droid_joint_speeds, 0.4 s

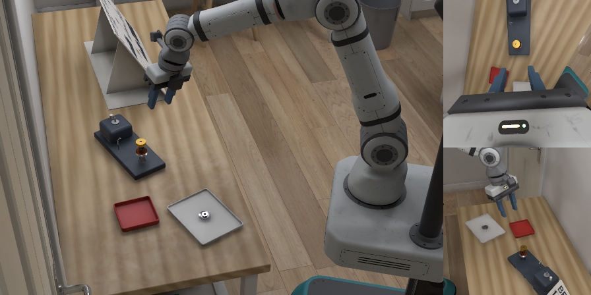R joints -4 17 96 -5 51 46, 632 24 253, 28 -5 -96, -62 -77 -14, 42. Torso joints 437. Camera 166 1500 1356, 16 -76 -63, -98 -21 1

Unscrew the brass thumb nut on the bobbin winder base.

[0.13, 0.50, -0.47, 0.16, 0.31, 1.37, 0.61, 0.000]
